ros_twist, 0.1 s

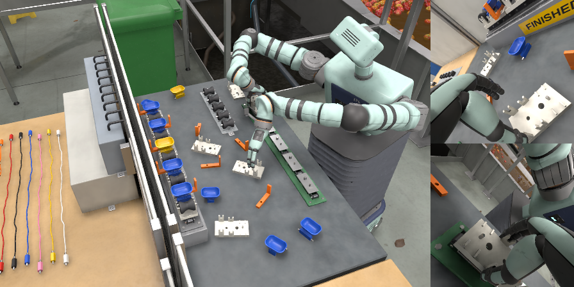R 385 -297 911, -1 0 -100, -95 31 0, 50, tips 13 8 105, 18 70 105, 4 71 105. L 628 -38 926, 0 0 -100, -84 -53 0, 69, tips 13 1 104, 18 -80 105, 4 -81 105. Base. Camera 1312 670 1904, -43 -59 -68, -80 60 -2

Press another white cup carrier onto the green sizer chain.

right_twist: {linear: {x: 0.000, y: 0.000, z: 0.000}, angular: {x: 0.00, y: 0.00, z: 0.00}}
right_gripper: {position: 0.035}
right_thumb: {thumb_x: 0.000, thumb_y: 0.000, thumb_z: 0.000}
right_index: {index_x: 0.000, index_y: 0.000, index_z: 0.000}
right_middle: {middle_x: 0.000, middle_y: 0.000, middle_z: 0.000}
left_twist: {linear: {x: 0.000, y: 0.000, z: 0.000}, angular: {x: 0.00, y: 0.00, z: 0.00}}
left_gripper: {position: 0.069}
left_thumb: {thumb_x: 0.000, thumb_y: 0.000, thumb_z: 0.000}
left_index: {index_x: 0.000, index_y: 0.000, index_z: 0.000}
left_middle: {middle_x: 0.000, middle_y: 0.000, middle_z: 0.000}
cmd_vel: {linear: {x: 0.000, y: 0.000}, angular: {z: 0.00}}
